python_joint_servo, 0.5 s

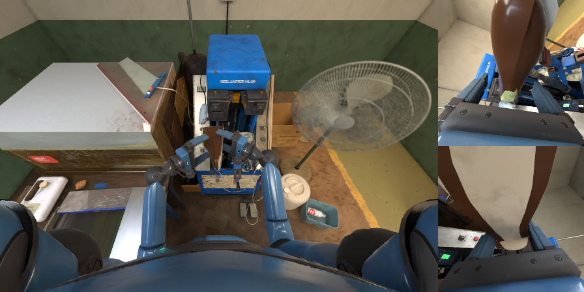R joints -4 -1 115 68 -60 40, 533 -3 1102, 53 84 -10, 17 0 99, 66. L joints 1 -13 129 64 -58 44, 484 57 1111, 66 -74 -11, -19 -2 -98, 94. Torso joints 729. Head 0 54. Camera 104 0 1645, 58 0 -81, 0 -100 0
right.servo_j([-0.071, -0.020, 2.006, 1.189, -1.049, 0.691])
right.gripper.move(0.066)
left.servo_j([0.026, -0.229, 2.250, 1.109, -1.013, 0.777])
left.gripper.move(0.094)
torso.move(0.729)
head.move(-0.001, 0.948)

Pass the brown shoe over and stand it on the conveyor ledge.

right.servo_j([-0.071, -0.021, 2.007, 1.194, -1.048, 0.693])
right.gripper.move(0.057)
left.servo_j([-0.077, -0.143, 2.153, 1.057, -0.938, 0.816])
head.move(0.001, 0.949)
